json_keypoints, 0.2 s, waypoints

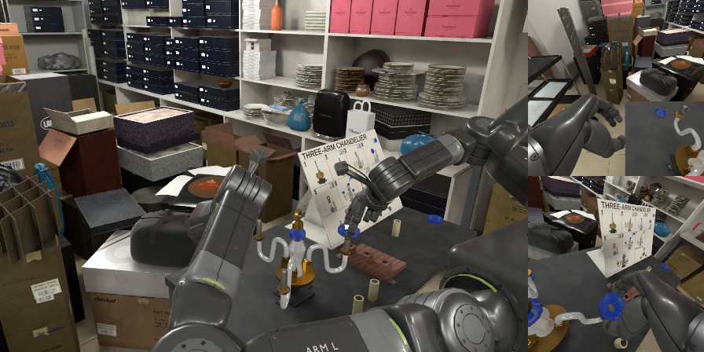R 474 -3 180, 21 22 -95, 71 -70 -1, 49, tips 15 14 124, 24 78 125, 6 78 125, -10 42 56, -22 41 51. L 476 343 251, 30 -41 -86, -81 -58 0, 24, tips 15 -28 124, 24 -66 125, 6 -66 125, -10 -40 66, -22 -39 60. Base. Camera -192 635 666, 81 -47 -36, -50 -87 1
{"right": {"points": [448.7, -30.3, 293.8, 449.0, 20.8, 179.9, 498.3, -27.7, 179.3], "thumb": [14.7, 13.6, 124.4], "index": [24.1, 77.6, 125.3], "middle": [6.4, 77.9, 125.5], "ring": [-9.8, 42.1, 56.5], "little": [-21.9, 41.4, 51.2]}, "left": {"points": [440.1, 391.9, 354.6, 457.8, 330.2, 250.9, 493.3, 355.6, 251.0], "thumb": [14.6, -27.7, 124.3], "index": [23.7, -66.3, 125.1], "middle": [5.9, -66.4, 125.4], "ring": [-10.1, -40.2, 65.9], "little": [-21.7, -38.7, 59.7]}, "base": [0.0, 0.0, 0.000]}

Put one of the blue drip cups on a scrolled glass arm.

{"right": {"points": [448.2, -29.7, 273.2, 453.8, 16.2, 159.2, 492.4, -21.8, 158.6], "thumb": [15.2, 25.9, 123.2], "index": [23.5, 71.6, 124.5], "middle": [6.3, 71.9, 124.3], "ring": [-9.9, 41.8, 56.5], "little": [-21.4, 41.0, 51.6]}, "left": {"points": [440.1, 391.5, 354.7, 457.9, 329.8, 250.9, 493.5, 355.4, 251.1], "thumb": [14.5, -27.9, 124.3], "index": [23.6, -66.8, 125.0], "middle": [6.0, -66.3, 125.5], "ring": [-10.2, -40.1, 65.8], "little": [-21.4, -38.6, 59.8]}, "base": [0.0, -0.1, 0.000]}
